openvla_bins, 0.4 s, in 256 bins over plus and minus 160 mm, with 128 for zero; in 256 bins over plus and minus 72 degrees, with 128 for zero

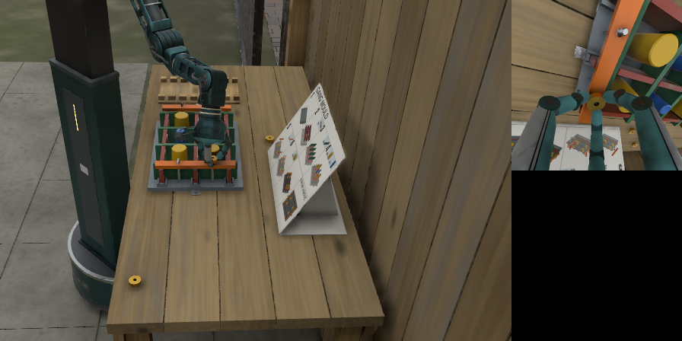R -130 -40 1679, -1 67 74, 14 -73 67, 26, tips 0 -22 153, 18 10 152, -18 11 152. Base. Camera 1054, 5 -81 -58

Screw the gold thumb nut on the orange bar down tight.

127 129 129 124 193 175 17 128 129 127 126 128 127 129 127 127 128 128 128
